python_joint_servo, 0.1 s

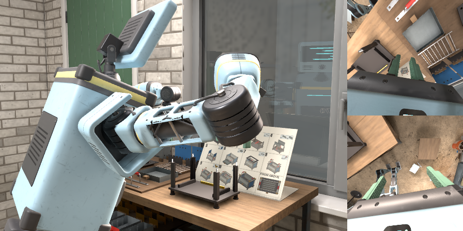R joints 147 75 -94 128 -64 108 -124, 334 -341 304, 0 0 -100, 0 -100 0, 110. L joints 125 51 -95 113 100 -92 26, 453 241 198, -1 1 -100, 58 81 0, 26. Torso joints 446. Base. Camera -285 -1107 482, 49 87 -11, 87 -49 0
right.servo_j([2.572, 1.309, -1.643, 2.226, -1.118, 1.877, -2.160])
right.gripper.move(0.110)
left.servo_j([2.189, 0.898, -1.660, 1.968, 1.743, -1.613, 0.448])
left.gripper.move(0.026)
torso.move(0.446)
base.move(0.000, 0.000, 0.000)

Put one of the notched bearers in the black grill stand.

right.servo_j([2.579, 1.310, -1.638, 2.238, -1.110, 1.879, -2.148])
left.servo_j([2.192, 0.911, -1.658, 1.984, 1.742, -1.612, 0.452])
base.move(0.015, -0.005, -0.034)
